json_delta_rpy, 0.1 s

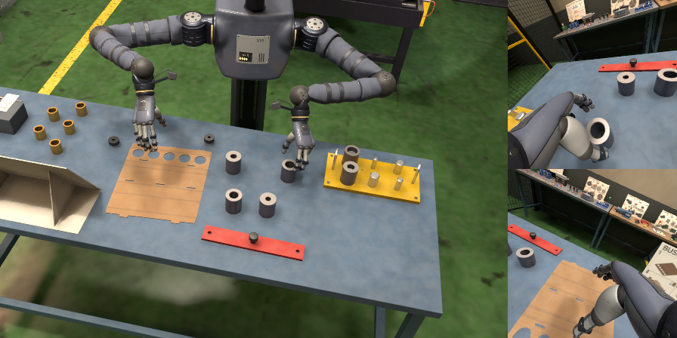R 522 -307 195, 5 29 -96, 98 -18 0, 96, tips 15 -12 123, 21 106 124, 4 106 125, -13 107 122, -28 104 102. L 512 142 97, 14 -27 -95, -90 -44 -1, 79, tips 15 0 124, 24 -93 126, 6 -94 126, -10 -40 66, -21 -39 59. Base. Camera 1790 -55 1371, -69 4 -72, 0 100 5

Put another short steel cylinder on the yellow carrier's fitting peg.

{"left": {"position": {"x": -0.8, "y": 0.1, "z": -8.1}, "grip": 0.72, "thumb": {"thumb_x": -0.2, "thumb_y": -8.9, "thumb_z": -0.6}, "index": {"index_x": 0.1, "index_y": 6.8, "index_z": 0.0}, "middle": {"middle_x": 0.0, "middle_y": 8.2, "middle_z": -0.4}}}
